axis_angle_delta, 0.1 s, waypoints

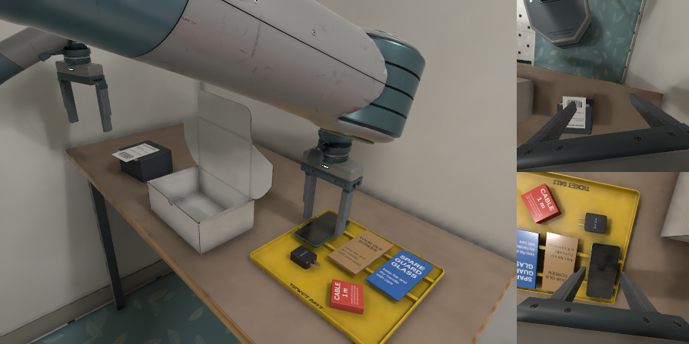R 701 -380 37, 0 0 -100, 31 95 0, 80. L 651 313 164, 0 0 -100, 0 100 0, 128. Base. Camera 33 -536 502, 80 40 -46, 46 -89 4

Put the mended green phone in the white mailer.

right position: 0.0 0.0 -1.0; rotation: -0.49 -0.86 -0.14 0.2
left position: 0.0 0.0 0.0; rotation: -0.36 -0.93 -0.06 0.1
base: 0.0 0.0 0.0
